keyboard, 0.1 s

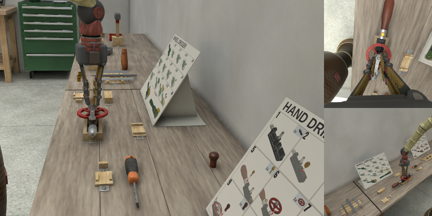R -216 367 1082, -2 100 0, 92 2 39, 15. Base. Camera 1255, 1 34 94, 100 -4 0

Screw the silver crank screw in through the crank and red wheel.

> r1 i1 q13
